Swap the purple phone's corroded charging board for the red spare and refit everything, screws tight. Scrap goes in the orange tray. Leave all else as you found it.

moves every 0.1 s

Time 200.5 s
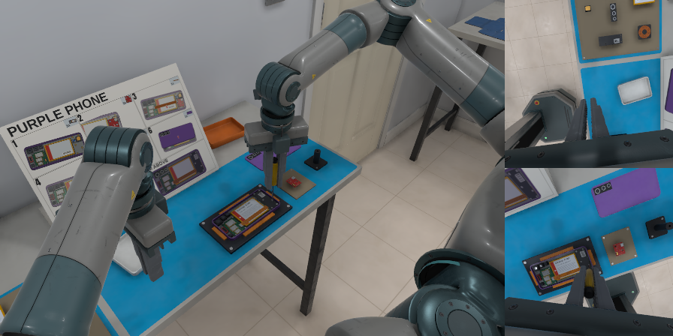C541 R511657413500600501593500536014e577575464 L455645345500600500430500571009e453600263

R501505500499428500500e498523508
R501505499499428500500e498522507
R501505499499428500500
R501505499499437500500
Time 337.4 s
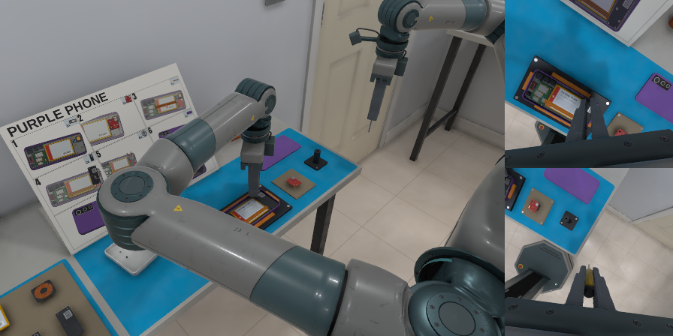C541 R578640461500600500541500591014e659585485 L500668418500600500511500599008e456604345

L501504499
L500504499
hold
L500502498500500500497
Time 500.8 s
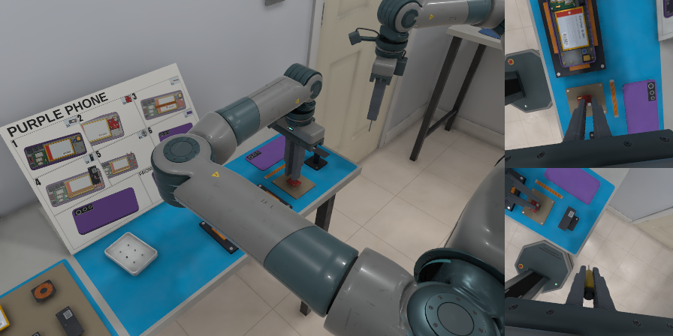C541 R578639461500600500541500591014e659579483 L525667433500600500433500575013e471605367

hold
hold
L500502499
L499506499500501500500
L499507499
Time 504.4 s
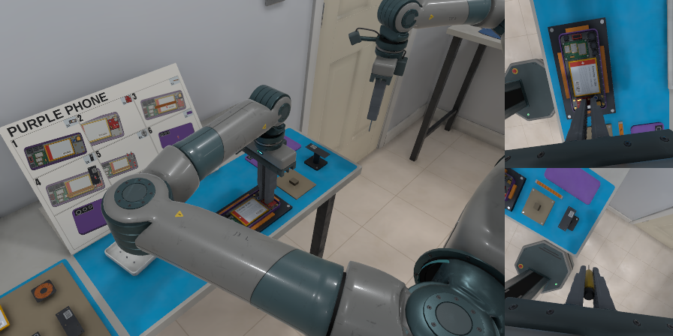C541 R578639461500600500541500591014e660579483 L507670414500600500431500573008e457609346

hold
L500499499
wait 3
L500499499500499500505
hold
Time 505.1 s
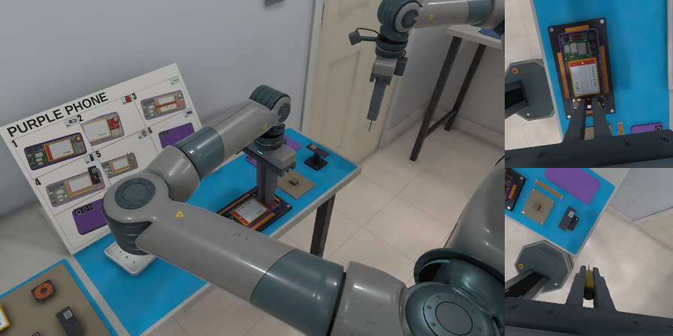C541 R578639461500600500541500591014e660579483 L507670414501600500431500572013e457609346

hold
L500496498
L500494498500500501497
L501493495497500504500
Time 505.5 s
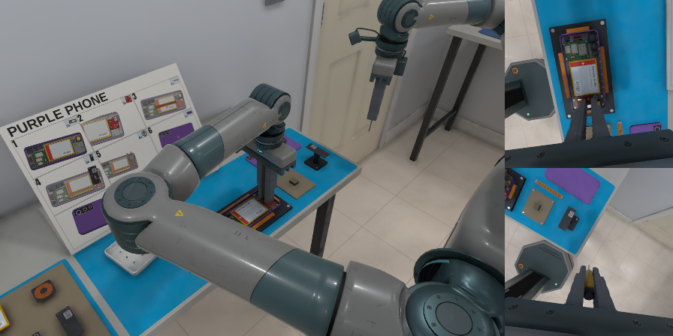C541 R578639461500600500541500591014e660579483 L507669414500600500431500572010e457608346

L501494491493500508497
L502497487488501512500e515482526
L502499486487500513497e518475528
L502503489490500510500e514477520
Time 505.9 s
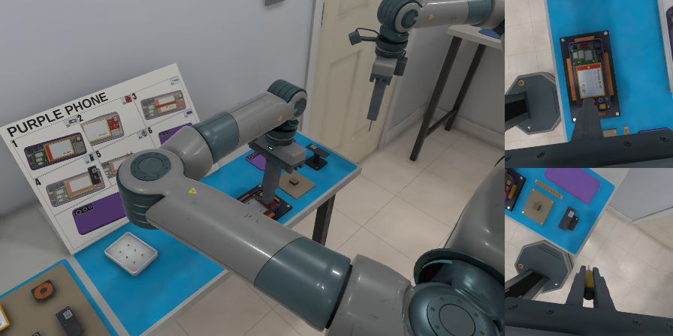C541 R578639461500600500541500591014e660579483 L508668411487598487431500572000e461602353

L500504493e509484511
L499506496
L499506498
L500505499
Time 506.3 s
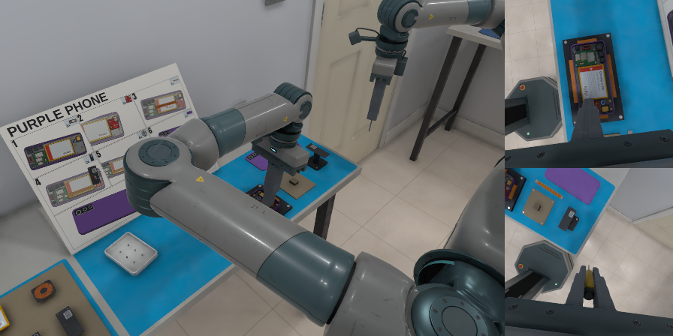C541 R578639461500600500541500591014e659579483 L508670410484597484431500572000e463598356

L500505499
hold
hold
hold
L500500499
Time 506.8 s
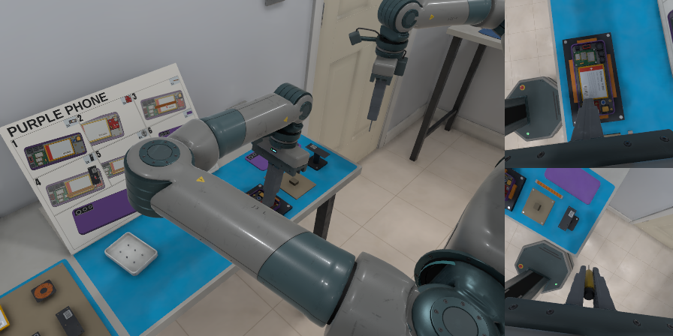C541 R578639461500600500541500591014e659579483 L508670409484597484431500572000e463598356

L500496499
L500493499
L500490500
L502488506
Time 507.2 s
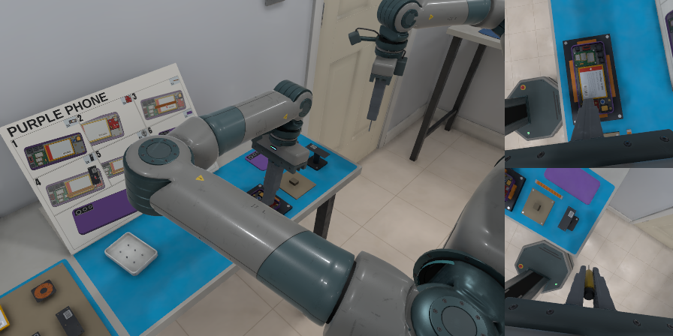C541 R578639461500600500541500591014e659579483 L508668410484597484431500572000e463598356

L504488515501500500517
L507489532502500498500
L510491546505500495500
L512494557508500493500
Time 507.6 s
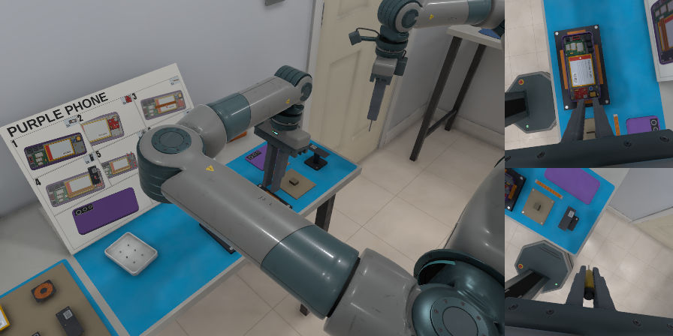C541 R578639461500600500541500591014e660579483 L510665422488598487431501572017e467596361

L512497560510500491500
L512502560510500491500
L511507555510500491500
L508515538507500494500
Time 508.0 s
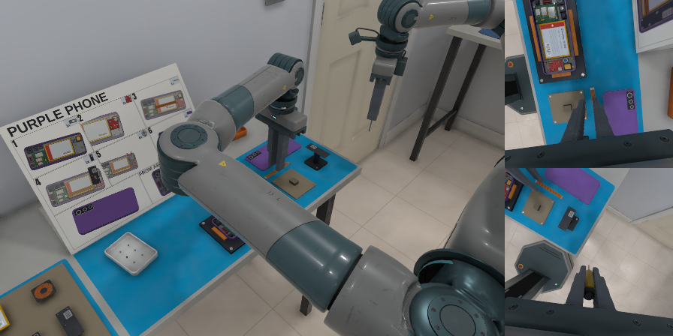C541 R578639461500600500541500591014e659579483 L515666442498600497431501572017e473600369

L505519520
L502515506
hold
hold
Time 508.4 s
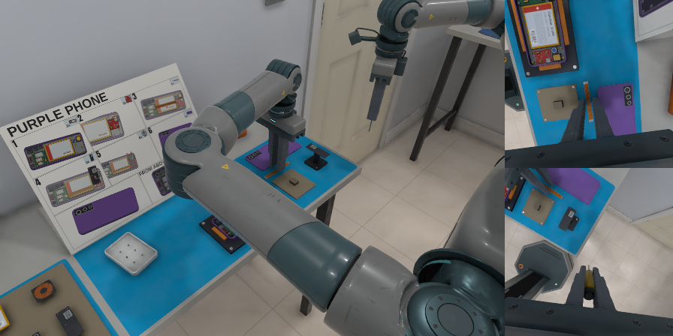C541 R578639461500600500541500591014e659579483 L515671446500600499431500572017e474605371

hold
L501504499
L501507499501501500500
L501509498
